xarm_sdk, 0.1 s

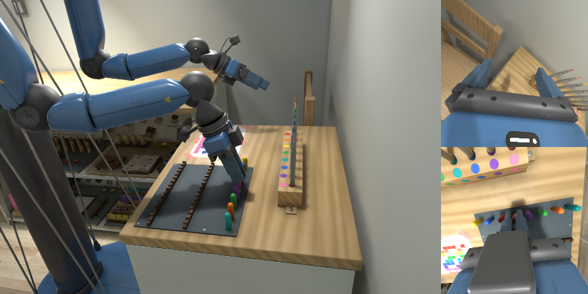R 542 -64 854, 34 0 -94, 1 -100 0, 11. L 551 309 950, 82 18 -54, 38 -88 29, 94. Base. Camera 676 -674 1273, -24 85 -48, 97 22 -9
right.set_servo_cartesian([542.2, -63.7, 854.0, 179.9, -20.2, 0.4])
right.set_gripper_position(101)
left.set_servo_cartesian([551.0, 309.3, 950.2, 151.9, -52.0, 46.4])
left.set_gripper_position(850)
base.move(0.0, 0.0, 0.0)

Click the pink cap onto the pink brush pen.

right.set_servo_cartesian([546.4, -64.0, 903.6, 179.9, -20.2, 0.4])
right.set_gripper_position(1)
left.set_servo_cartesian([550.8, 309.1, 950.3, 151.9, -52.0, 46.4])
base.move(0.1, 0.0, 0.0)
